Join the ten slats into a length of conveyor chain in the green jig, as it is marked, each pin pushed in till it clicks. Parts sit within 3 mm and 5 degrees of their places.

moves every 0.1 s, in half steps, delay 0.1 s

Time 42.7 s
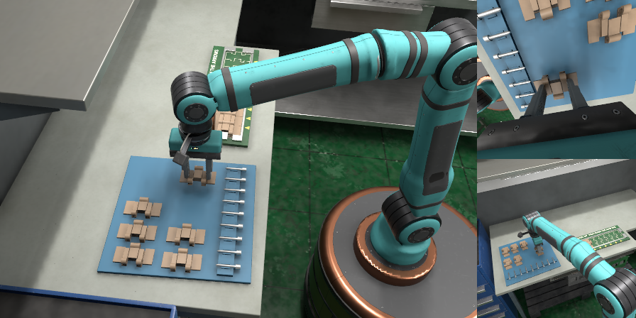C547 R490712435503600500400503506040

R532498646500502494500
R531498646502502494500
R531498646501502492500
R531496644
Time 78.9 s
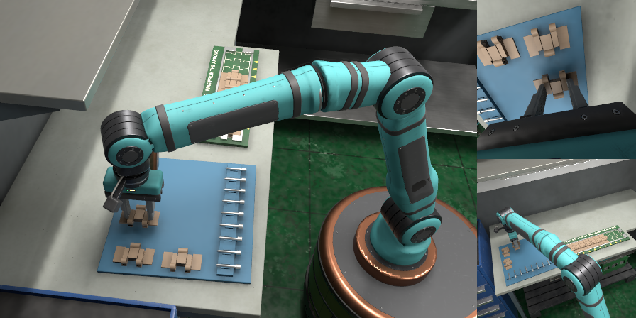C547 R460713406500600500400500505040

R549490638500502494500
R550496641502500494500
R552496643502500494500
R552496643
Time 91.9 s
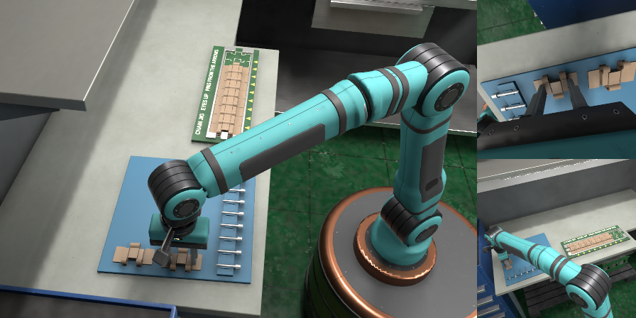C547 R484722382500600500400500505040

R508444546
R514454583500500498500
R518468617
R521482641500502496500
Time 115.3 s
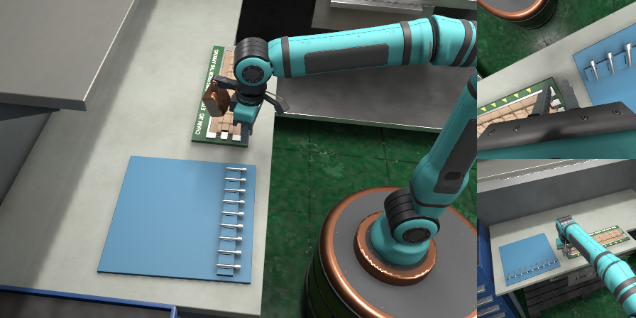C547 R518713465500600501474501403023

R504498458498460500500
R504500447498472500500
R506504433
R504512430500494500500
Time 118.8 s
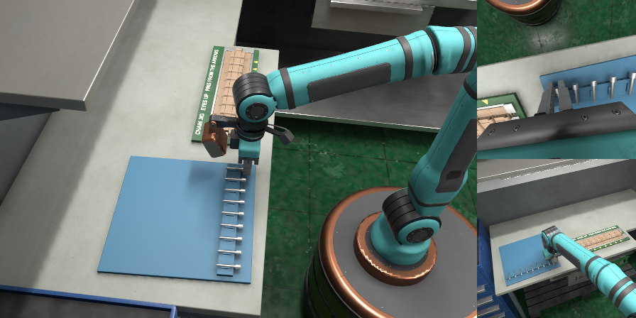C547 R519721446500600500495500400009

R512456547500502500500
R522466581
R528480609500504500500
R533492628500504500500
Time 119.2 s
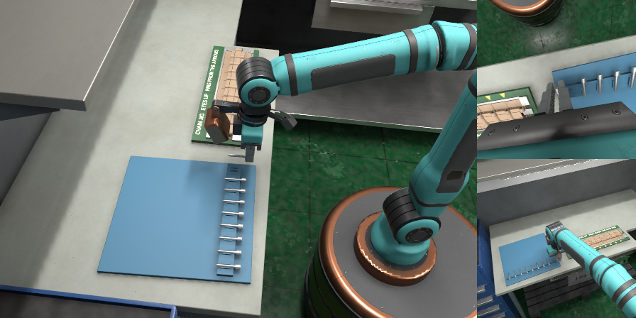C547 R521715454500600500494500400009

R534500638500504500500
R529510636502504500500
R523520629502504500500
R510530600
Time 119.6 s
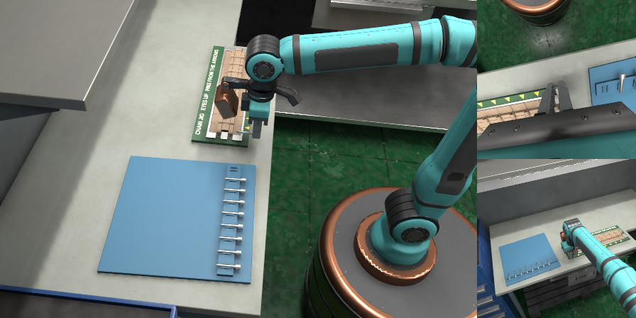C547 R525715474500600499492499400009

R500532566
R495526535
hold
hold
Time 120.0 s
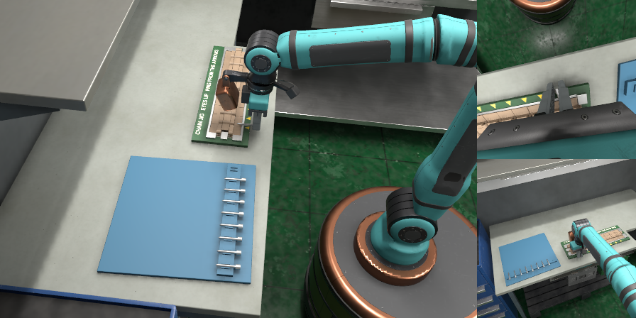C547 R525720485500600500491500400009

hold
hold
R496498500
R490498501500500498500
R482498502
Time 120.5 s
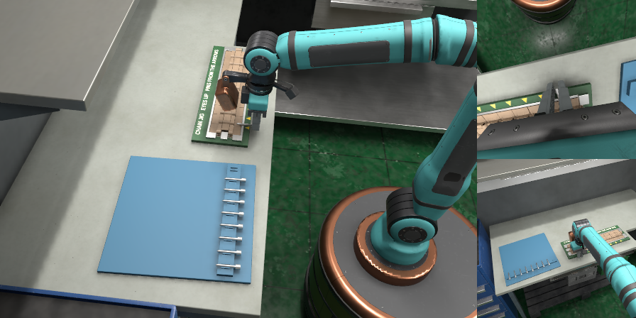C547 R525721485500600500491500400009

R478500502
R472500503
R466498503
R462498503
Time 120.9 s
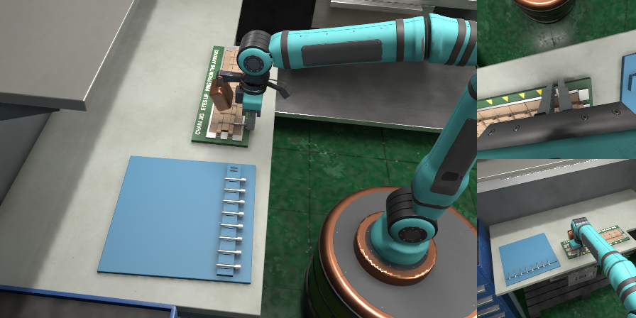C547 R521721486501600500491500400009

R462498503
R466498503
R472498503
R476498502
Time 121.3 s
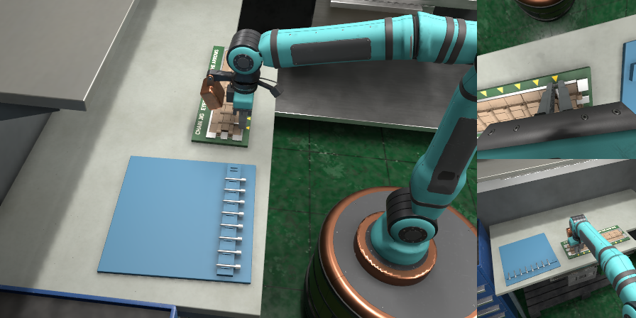C547 R516721486502600500491500400009

R480498502
R486498501
hold
hold
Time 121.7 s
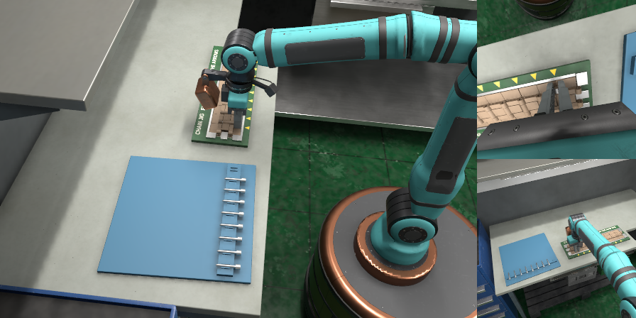C547 R513721486502600500491500400009

hold
R500498500
R504498500
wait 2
R504498500
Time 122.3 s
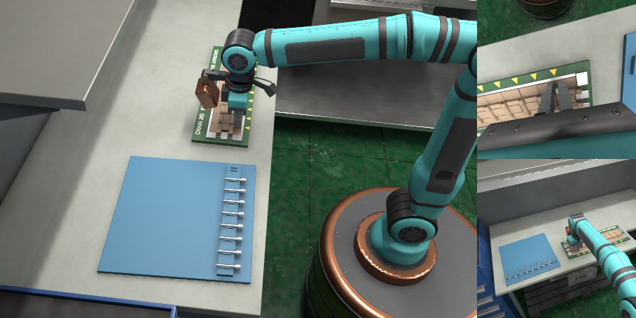C547 R513721487502600500491500400009

hold
hold
hold
hold
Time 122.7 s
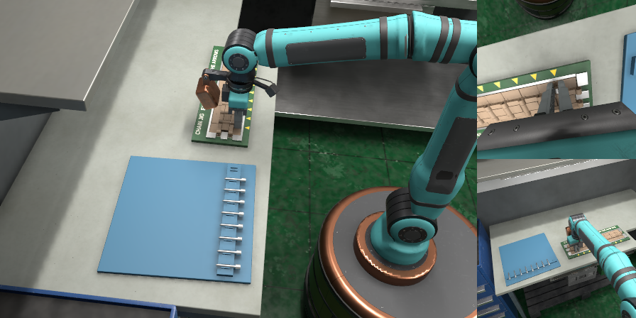C547 R513721487501600500491500400009

R504498498
hold
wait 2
R504498500500500500514
hold
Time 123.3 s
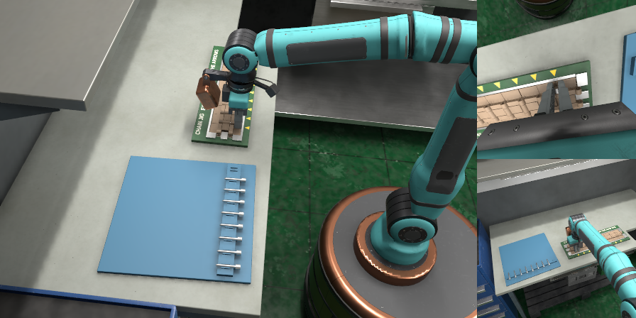C547 R513721486501600500491500400010

hold
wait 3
R502484498
R502470496
R504458480
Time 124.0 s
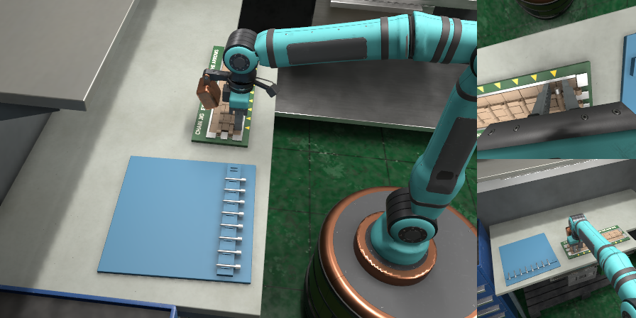C547 R513721486501600500491500400023

R506456459
R509466427500498500500
R513478398500496500500
R515486376500494500500
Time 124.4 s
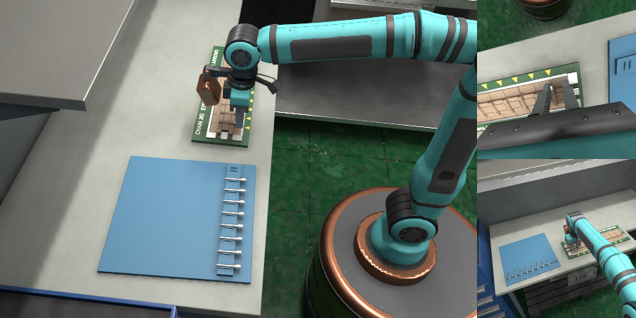C547 R514715481501600500491500400023

R517492366500494502500
R518496362498494502500
R519498362498494502500
R516502367498494500500
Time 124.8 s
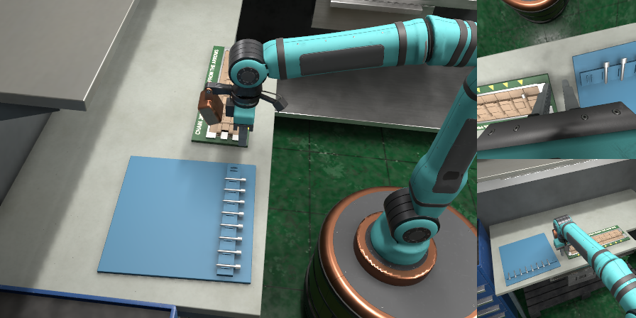C547 R516713462500600501494501400023

R516506377498494500500
R514512401
R510518430
R507514460
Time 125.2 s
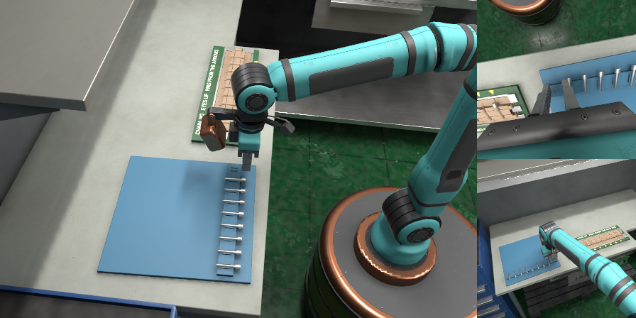C547 R518714442500600500497500400023

hold
hold
hold
hold
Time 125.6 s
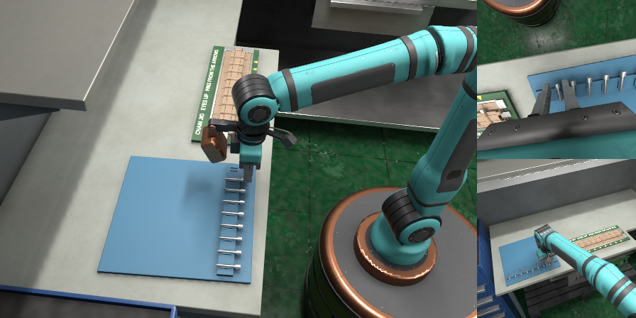C547 R519716437500600500498500400023

R500510500500504502500
R498520500500506502500
R498530500
R498530500500504500500
R500522502
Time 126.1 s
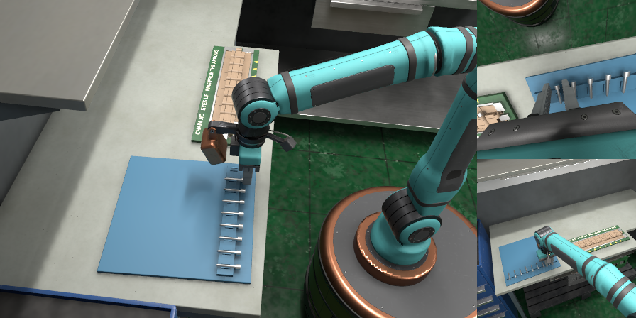C547 R519719437500600500495500400023

hold
hold
hold
R502498500500500500477
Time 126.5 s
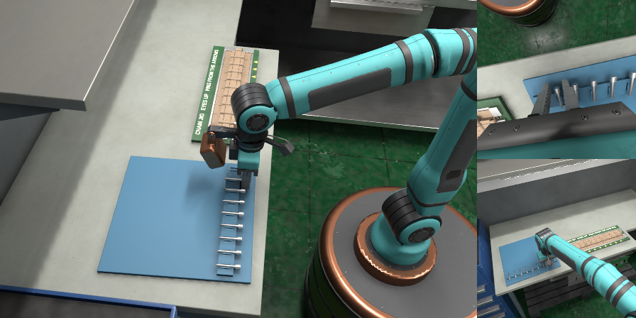C547 R518722437500600500495500400023

hold
hold
hold
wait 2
R502482500
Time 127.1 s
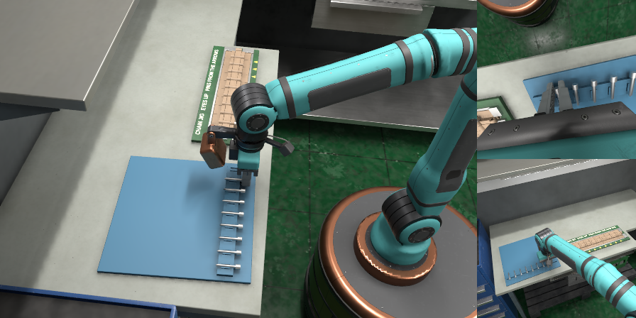C547 R518722437500600500494500400009

R502466506
R508456530
R513456559
R521468597500502500500
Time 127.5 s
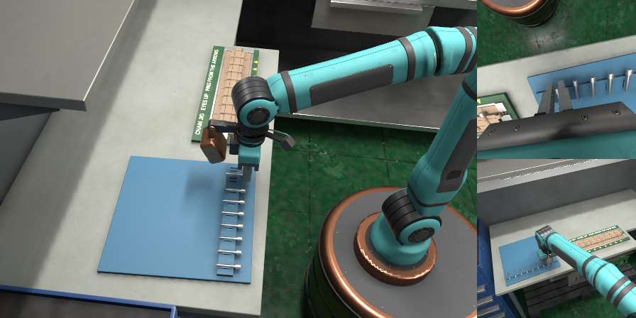C547 R519717439500600500495500400009

R525482627
R530492645502504500500
R531498652
R532500654502504500500
